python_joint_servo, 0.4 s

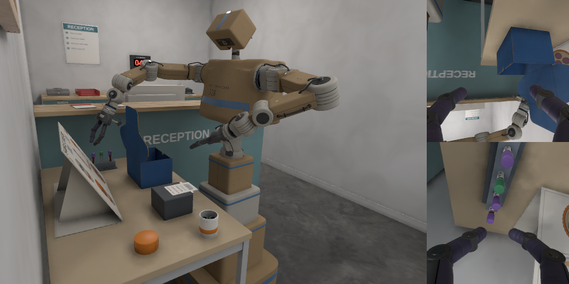R joints 95 20 -119 57 -46 -1 37, 632 -274 148, 49 0 -87, -9 99 -5, 29, tips 0 -23 146, 0 22 147. L joints 78 73 -105 122 -19 18 -33, 330 173 200, 15 -85 -50, 98 17 1, 84, tips 0 51 146, 0 -50 146. Torso joints 556. Base. Camera 941 1007 494, -60 -75 -26, -79 62 4
right.servo_j([1.660, 0.342, -2.083, 0.989, -0.806, -0.017, 0.643])
right.gripper.move(0.029)
right.move_thumb(0.000, -0.023, 0.146)
right.move_index(0.000, 0.022, 0.147)
left.servo_j([1.368, 1.274, -1.825, 2.132, -0.338, 0.315, -0.578])
left.gripper.move(0.084)
left.move_thumb(0.000, 0.051, 0.146)
left.move_index(0.000, -0.050, 0.146)
torso.move(0.556)
base.move(0.000, 0.000, 0.000)

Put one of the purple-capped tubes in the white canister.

right.servo_j([1.528, 0.273, -2.106, 0.825, -0.711, -0.023, 0.598])
right.gripper.move(0.027)
right.move_thumb(0.000, -0.022, 0.146)
right.move_index(0.000, 0.021, 0.147)
left.servo_j([1.367, 1.274, -1.825, 2.132, -0.335, 0.316, -0.579])
